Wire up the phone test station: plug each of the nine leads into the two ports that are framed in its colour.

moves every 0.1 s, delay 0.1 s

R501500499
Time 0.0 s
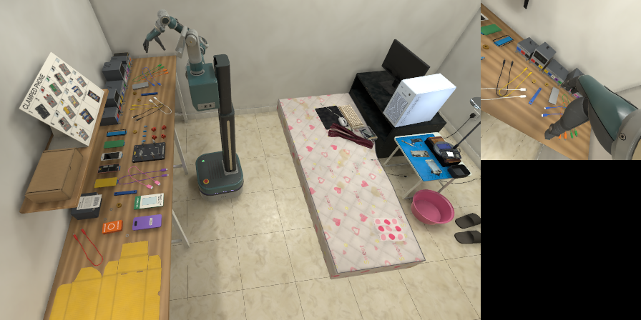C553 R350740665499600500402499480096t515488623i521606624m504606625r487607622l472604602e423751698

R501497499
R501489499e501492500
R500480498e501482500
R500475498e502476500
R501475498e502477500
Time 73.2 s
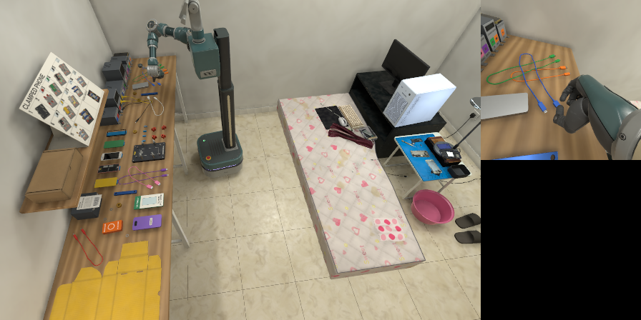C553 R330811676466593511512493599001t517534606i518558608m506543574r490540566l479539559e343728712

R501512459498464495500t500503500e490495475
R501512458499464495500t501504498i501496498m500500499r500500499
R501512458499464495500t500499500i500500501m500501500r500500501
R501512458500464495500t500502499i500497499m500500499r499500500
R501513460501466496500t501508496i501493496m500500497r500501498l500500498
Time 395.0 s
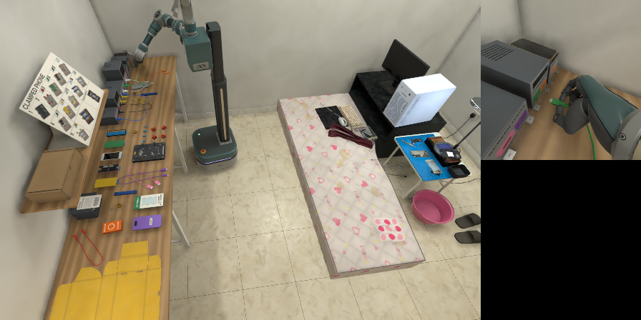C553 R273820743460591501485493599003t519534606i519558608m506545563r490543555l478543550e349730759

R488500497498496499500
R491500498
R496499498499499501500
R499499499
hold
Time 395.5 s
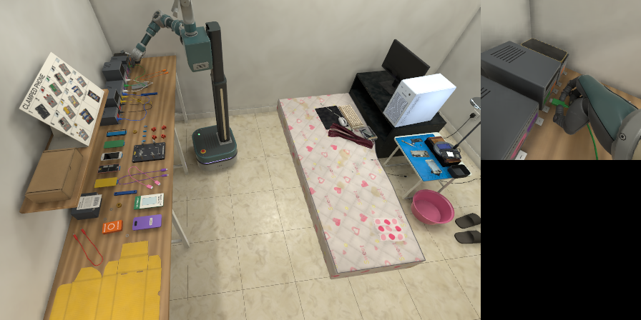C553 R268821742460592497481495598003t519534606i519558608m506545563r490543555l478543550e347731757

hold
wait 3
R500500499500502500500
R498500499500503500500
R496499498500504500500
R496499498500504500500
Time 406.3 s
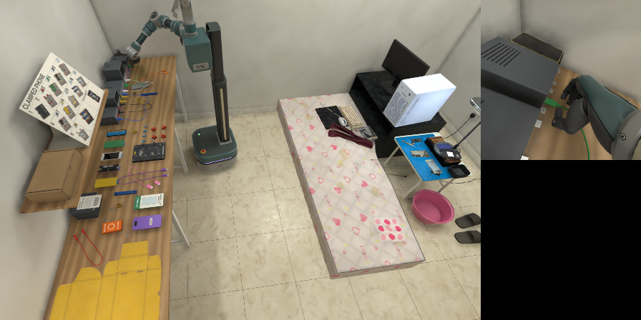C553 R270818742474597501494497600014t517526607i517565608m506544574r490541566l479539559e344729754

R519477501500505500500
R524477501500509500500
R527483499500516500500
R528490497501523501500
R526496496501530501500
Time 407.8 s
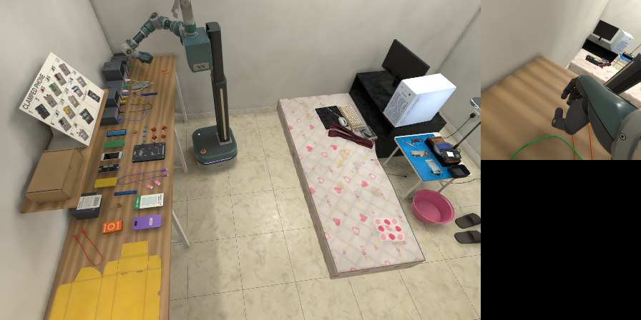C553 R306809739500593536598493517012t518528606i517565608m506544574r490541566l479539559e342732752

R523500496502535499500
R523500497502535499500
R523502497502536499500e513501513
R522504497501536499500e514500514
R521507497501535499500
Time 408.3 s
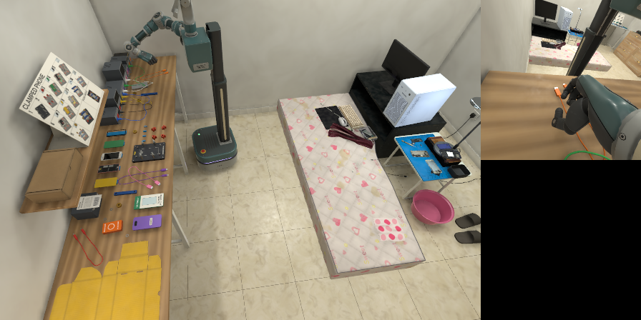C553 R319810737526592530586492450012t518528606i517565608m506544574r490541566l479539559e348733758

R520510498501535499500
R520512498501535498500
R519512498501531498500
R518512498501526499500
R516509498501519499500
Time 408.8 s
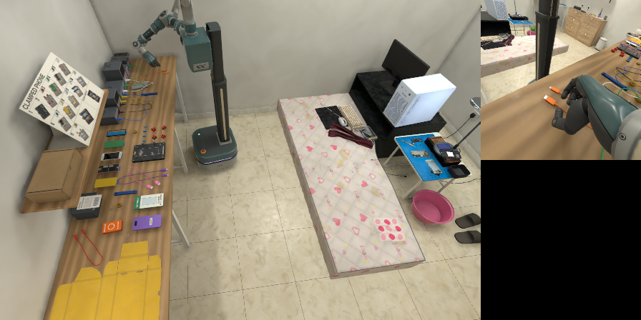C553 R329816736540590515549493413012t518528606i517565608m506544574r490541566l479539559e359734767

R512507498501512500500
R508504498500505500500
R504501498500502500500
hold
hold
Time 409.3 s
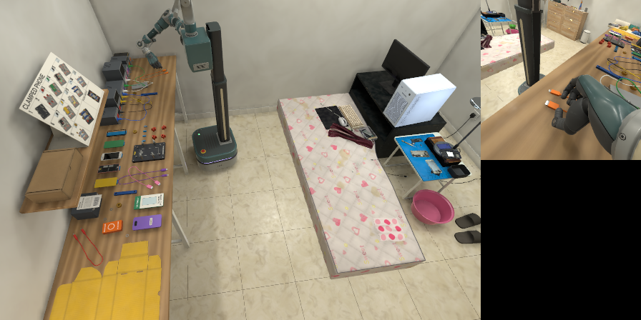C553 R332818735542590512542493409012t518528606i517565608m506544574r490541566l479539559e363734769

hold
hold
R501500500
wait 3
R504504498500501500500
R506510497500502500500
R508516497500502500500
R507519498500502501500
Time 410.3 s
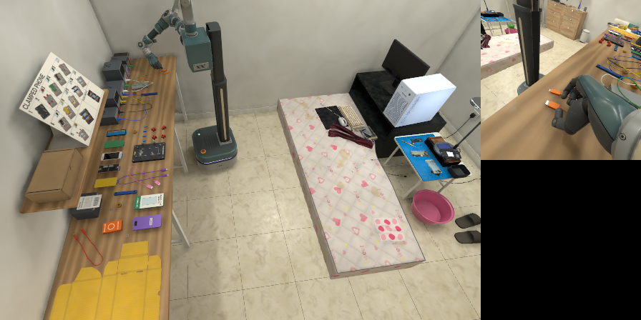C553 R333822734542590511540493409012t518528606i517565608m506544574r490541566l479539559e362735769

R505518499
R503513499
R502508499
R501505499
R502503500500500500500
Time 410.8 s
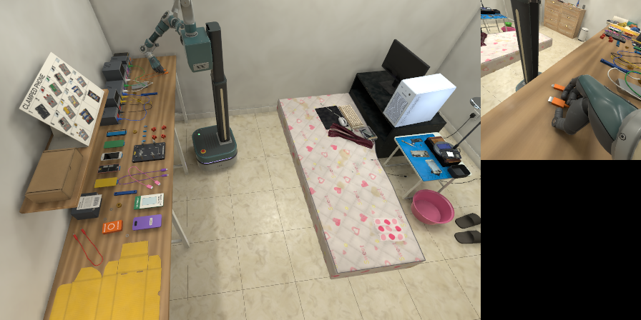C553 R334828734541590511539493408012t518528606i517565608m506544574r490541566l479539559e361737768

hold
Rt499504501i501495500
R502502499
Ri501495500
Ri500495500
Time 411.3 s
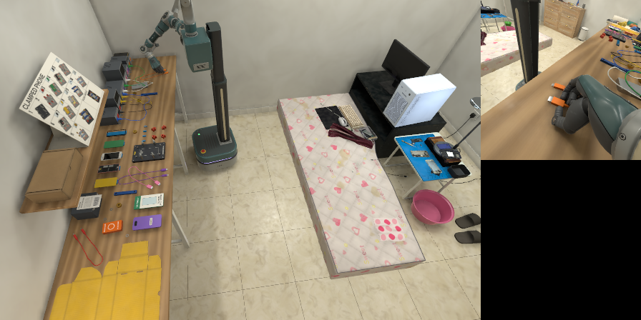C553 R334828734541590511539494408007t519531605i518561608m506544574r490541566l479539559e361737768

Rt498502501i500495500
Rt498500500i500497498m500500499
Rt499506498i501493496m500500497r500500497l500501498
Rt500511495i502489492l501500497
Rt500512495i502488493m500500497l501500497
Rt500513494i503486492m500500497r499500497l501500497
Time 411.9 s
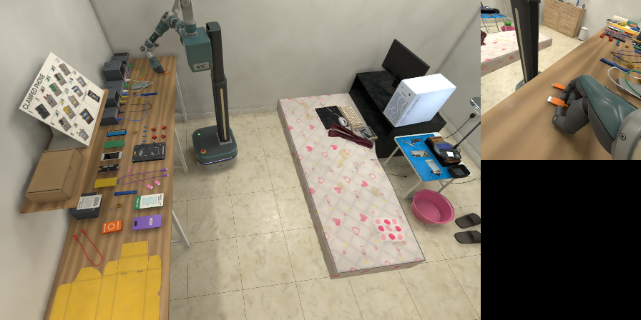C553 R334828734541590511539494408004t519533605i518560608m506544572r491541563l479539557e361737767

Rm500500497
Rm500500497r500500497l500500498
Rm500500497r500501497l500500498
R503500499t500516492i504482489m500500497l500500498
R502498499t500517491i504481488m500500497r500501497l500501498
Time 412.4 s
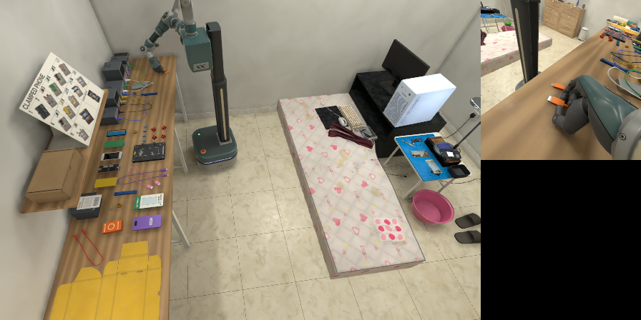C553 R334828734541590511539493408004t520533605i518560608m506544567r490541559l479539553e361737768

R502493500m500500497
R501485500t500518490r500501498l500501499
R499478501500497500500t499514492i503485490m500501498l500501499
R497475504500492500500t499509495i502489494m500501498r500501498l500501499
R495477507500484500500t499507496i501490495l500501499
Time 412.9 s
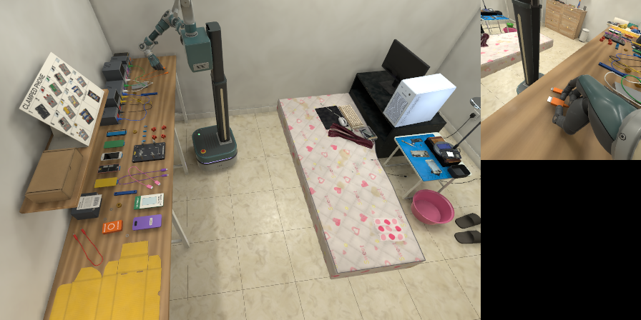C553 R333821735541590513543493410004t518533606i519560609m506545563r490542556l478541551e363734769

R492480511500477500500r499501499l500501499
R490484513500472500500t500508496i502489494e482497489
R489488516500468500500t501510494i503487492
R488490516500466500500t501512493i503486491
R487492515500466500500t501514492i503484489m500500501
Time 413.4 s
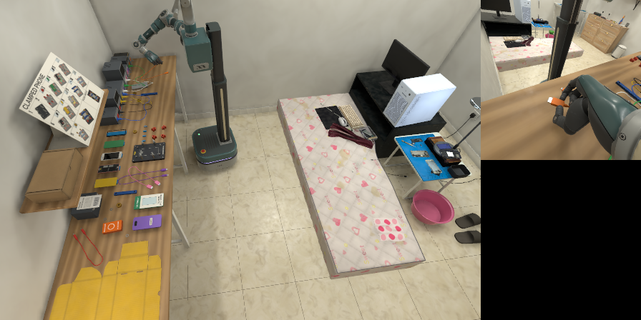C553 R327813743530591530581492441004t518533606i520559609m506545562r489543555l478542550e356733764

R485494512501466500500t501516491i502483488
R482496510501465500500t502517490i502481487
R480498508501465500500
R479500507500466500500
R479501506500466500500t501518489
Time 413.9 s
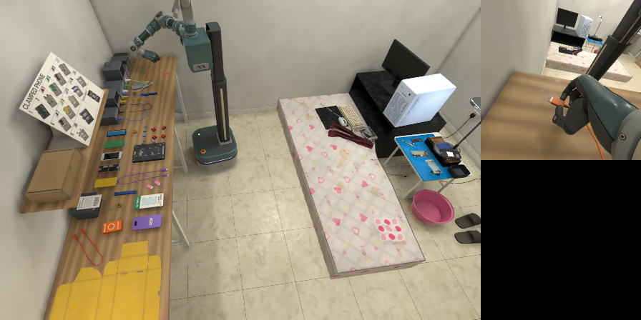C553 R316811750509591541600491498005t519533606i518559609m506545563r489543555l478542550e349733759

R478501506500466500500t501516491i504483489e491495492
R478500506500466501500t500513492i503485491m500500499
R478500506500466501500t501515491i504484489
R478501506500466500500t501517490i504482488
R477501506500465500500t501516491i503483489
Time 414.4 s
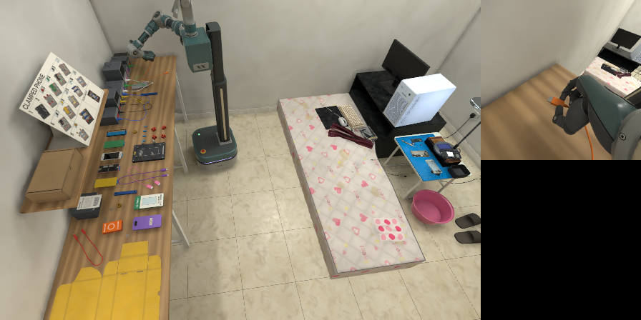C553 R303812753485591538583491555005t519533606i518559609m506545562r489543555l478542550e347731758

R477501505500465501500t501517490i504482488
R478503503500466501500t501518489i504481487
R479505500500466501500
R478506498500466500500
R477507497500466500500
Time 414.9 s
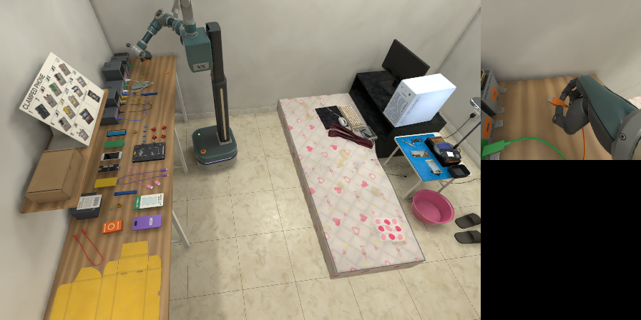C553 R290815754466592522537491593004t519533606i519559609m506545562r489543555l478542550e352730761

R476507497500467501500e507498506
R477508497500471501500
R477507496500476501500
R480507497500483501500
R484505497500490501500
